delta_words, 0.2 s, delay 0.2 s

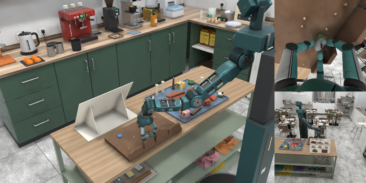R 15 1043 1307, 8 99 -7, 61 -11 -79, 42, tips 0 -29 152, 25 15 152, -25 14 152. Base. Camera 1111, -2 49 87, 100 4 0

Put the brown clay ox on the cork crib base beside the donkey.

R left 5 up 66 away 32 tipaway 1 cw 4 tipleft 1 open 1t500500500i500500501m500501501
